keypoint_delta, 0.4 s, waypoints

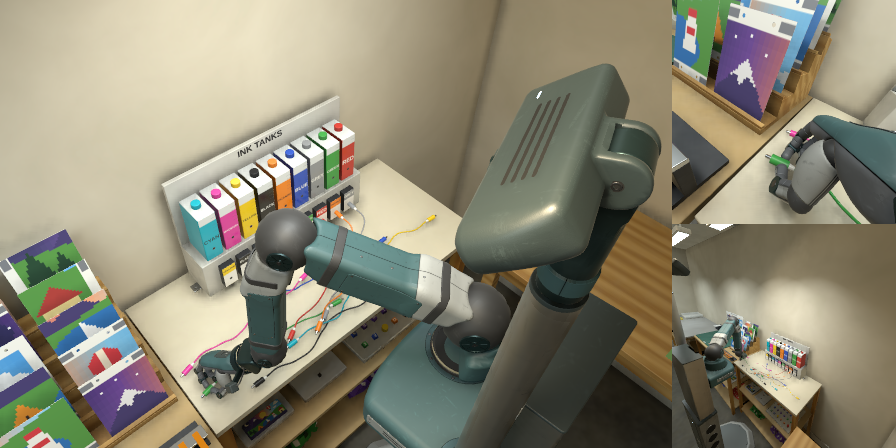R -281 1181 565, -25 92 -31, -79 -1 62, 1, tips 18 35 106, 18 58 107, 6 45 63. Base. Camera 1197, 0 74 68, 100 -1 0

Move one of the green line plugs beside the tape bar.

R487468477528513525532513514t501505498i501494497m500500499 B500500500
